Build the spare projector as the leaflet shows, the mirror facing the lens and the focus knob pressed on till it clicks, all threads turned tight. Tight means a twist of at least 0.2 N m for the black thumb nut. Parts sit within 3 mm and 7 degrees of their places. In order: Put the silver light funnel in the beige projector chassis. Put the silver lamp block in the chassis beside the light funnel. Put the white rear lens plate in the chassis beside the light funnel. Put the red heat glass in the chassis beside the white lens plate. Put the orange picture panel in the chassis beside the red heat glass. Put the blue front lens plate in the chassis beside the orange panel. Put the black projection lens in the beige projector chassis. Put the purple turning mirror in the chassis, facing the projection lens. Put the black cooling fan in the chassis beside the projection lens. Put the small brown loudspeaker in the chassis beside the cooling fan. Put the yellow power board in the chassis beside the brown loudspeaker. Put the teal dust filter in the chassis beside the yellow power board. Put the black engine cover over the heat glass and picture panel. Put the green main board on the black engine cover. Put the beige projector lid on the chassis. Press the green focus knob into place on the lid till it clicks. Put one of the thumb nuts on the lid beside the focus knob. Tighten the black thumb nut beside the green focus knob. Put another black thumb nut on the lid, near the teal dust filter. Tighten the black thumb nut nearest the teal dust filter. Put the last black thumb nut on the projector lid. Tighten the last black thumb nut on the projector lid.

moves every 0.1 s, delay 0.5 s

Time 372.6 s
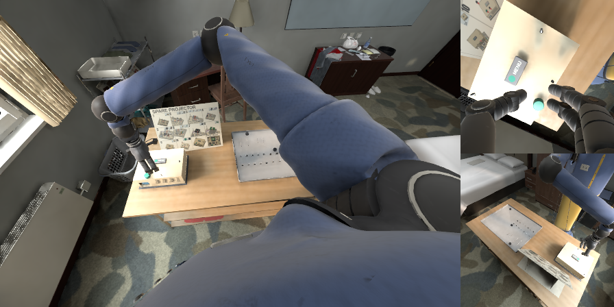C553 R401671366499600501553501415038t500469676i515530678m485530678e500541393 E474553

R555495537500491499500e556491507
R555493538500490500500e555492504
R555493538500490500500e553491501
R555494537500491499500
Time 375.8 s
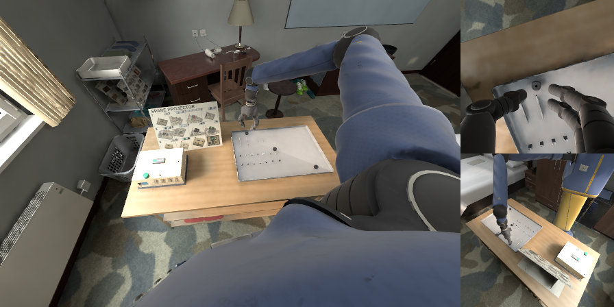C553 R531691456500600500597500477038t500469676i515530678m485530678e599549391 E474553

R498511499500494500500t500509498i500494499m500493499
R497519498500490500500t500502500i500499500m500499500
R496524499500487500500t500510497i500492498m500492498
R497524499500490500500t500497501i500500501m500501501
R498520498
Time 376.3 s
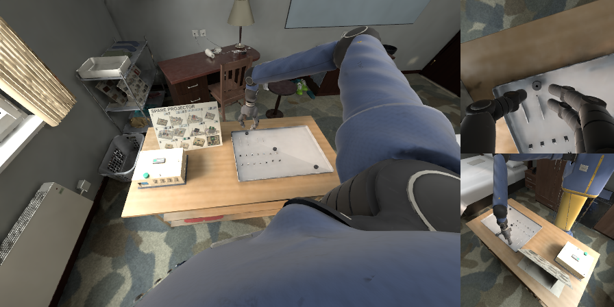C553 R530691456500600500597500477038t500469676i515530678m485530678e599549391 E474553

R500513498t500495502
R500507499501500501500
R500503499
hold
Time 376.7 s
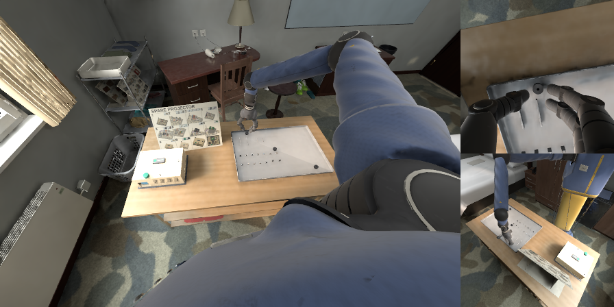C553 R529698456500600500599500490030t500474675i515527677m485526677e596552393 E474553

hold
hold
hold
Rt500505500i500495500m500495500
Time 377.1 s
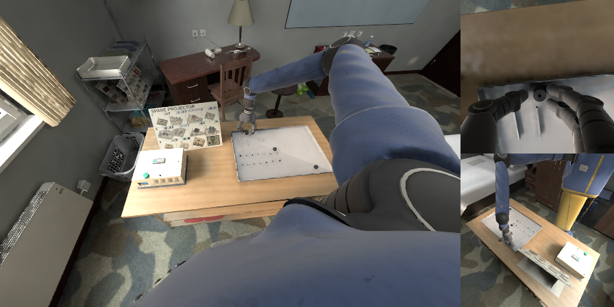C553 R529705456500600500600500494033t500471676i515527678m485527678e594556393 E474553

hold
Rt500505500i500495500
Rt500505500i500495500m500494500
Rt500505500i500495500m500494500
R499499498t500505500i500495500
Rt500505500i500495500m500493499
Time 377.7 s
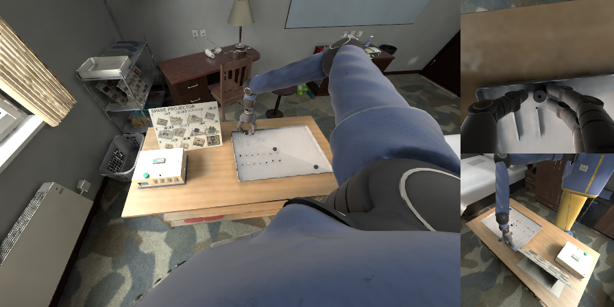C553 R529705456500600500600500494030t500473677i515525678m485527678e594556393 E474553

Rt500500501i500499500m500493499
Rt500499500
Rt500505498i500495498m500496498
Rt500515494i500488496m500490496
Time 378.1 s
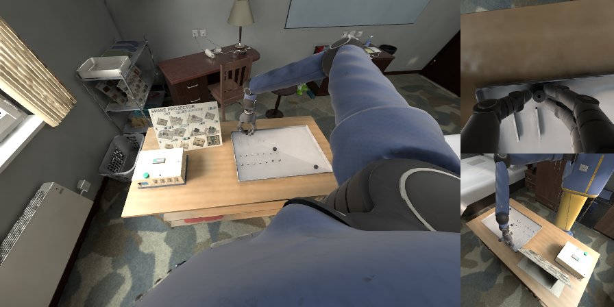C553 R529705456500600500600500494020t500479676i515520678m485524679e594556393 E474553

Rt500524489i500482493m500484493
R500495499t500521491i500485494m500485494
R500488499i500484494
R500476499m500484494
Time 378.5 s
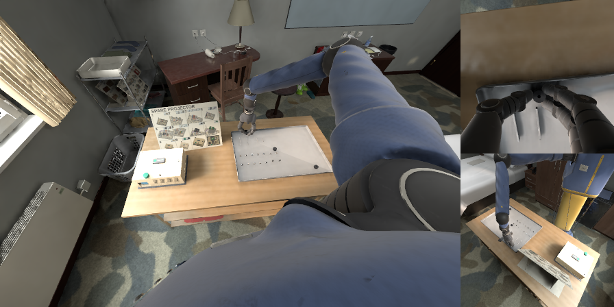C553 R529705456500600500600500494016t500480677i515518678m485519679e594556393 E474553

R500462498t500520491
R496450495500498499500i500483493e506475498
R488445489500496499500t500522490i500481493m500482493e504471498
R475453480500491500500e497476500
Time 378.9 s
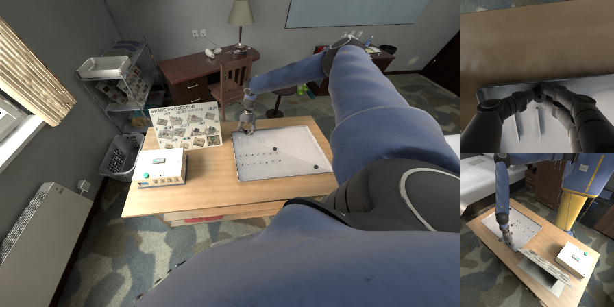C553 R529705456500600500600500494011t500484676i515516678m485518678e594556393 E474553

R463471469499485500500e487486504
R453486461499481499500i500481492e477493508
R449494458499480499500e473494509
R447496457499480500500e471495509
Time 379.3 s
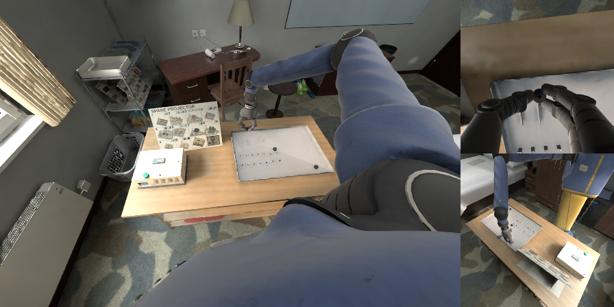C553 R529692455500600500600500495011t500484676i515516678m485518678e598548391 E474553

R448496457499480500500
R449495457500480500500
R449496456500479500500
R448496457500479500500e459497509
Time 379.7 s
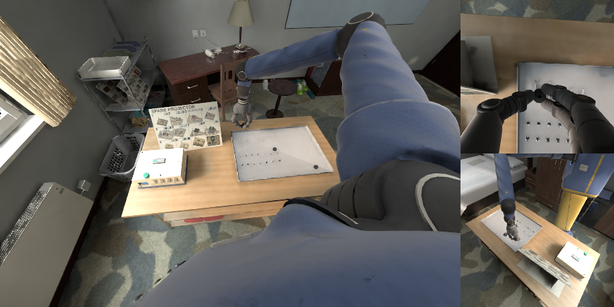C553 R515679444500600501599500513011t500484676i515516678m485518678e596540392 E474553

R448496457499480500500e456497508
R448496457499480500500e456496506
R449497457499480500500e456500505
R449495458500480500500e454500504
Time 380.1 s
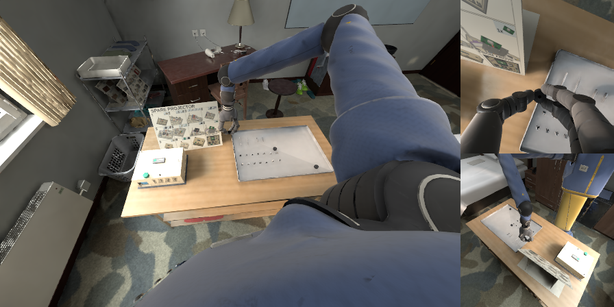C553 R494677427500600500591500541011t500484676i515516678m485518678e583537396 E474553

R449496457500480501500e451499502
R449498456500479501500e449500500
R449496457499479500500e446498497
R448496457499480500500
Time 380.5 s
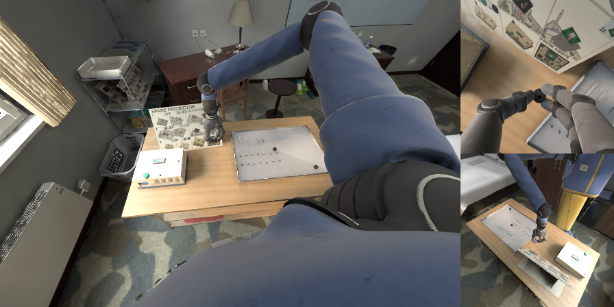C553 R470676408500600500572500569011t500484676i515516678m485518678e560534400 E474553

R449497457500480500500
R449495457500480501500
R450496457500480501500
R453497460500482500500
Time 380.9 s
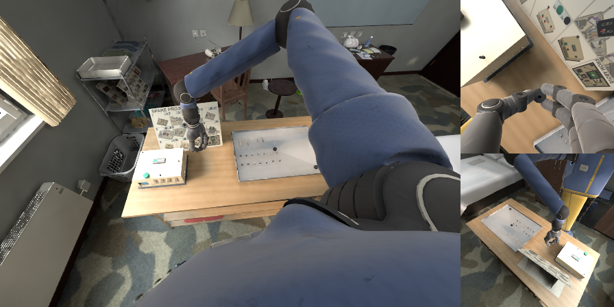C553 R449676391500600500549500587011t500484676i515516678m485518678e538534400 E474553

R458497464500483500500e451498485
R464497470500486500500
R471497476500489501500
R480498482500492501500
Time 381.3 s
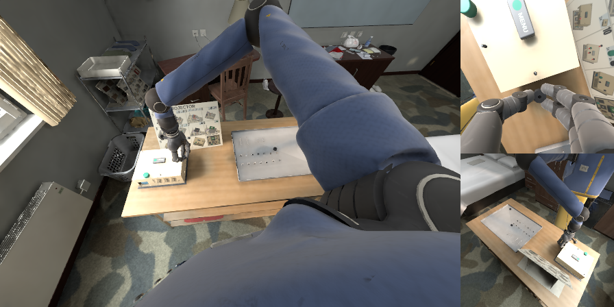C553 R428674373500600500522500598011t500484676i515516678m485518678e515533396 E474553

R487498488500494500500
R493499493
R497499496
R499499498
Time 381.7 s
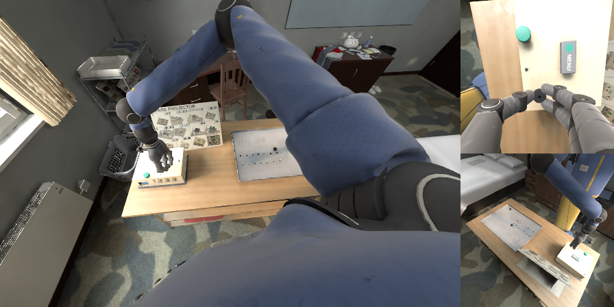C553 R413673361500600500501500600011t500484676i515516678m485518678e501532392 E474553

hold
hold
hold
hold
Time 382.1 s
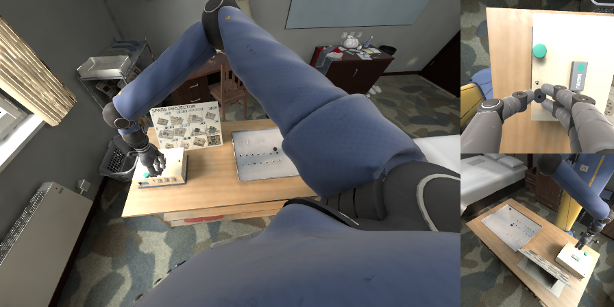C553 R407673356500600500492500600011t500484676i515516678m485518678e494532389 E474553

hold
R496503497
R492508496
R492511496
R494511497
R497509498500500501500
R499507499
R501505499
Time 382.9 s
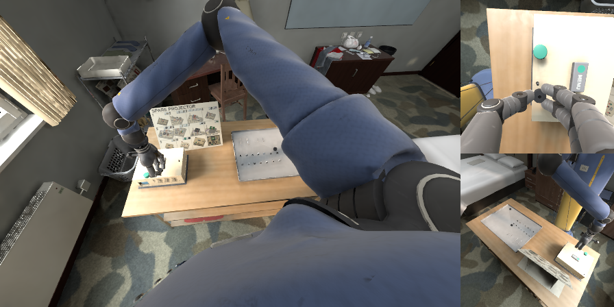C553 R406674356500600500492500600011t500484676i515516678m485518678e493532389 E474553

R500504498
hold
hold
R500499499
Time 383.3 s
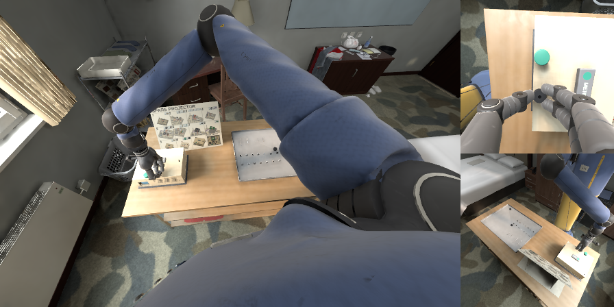C553 R404678355500600500492500600011t500484676i515516678m485518678e490536388 E474553

hold
hold
hold
R498501499500521500500
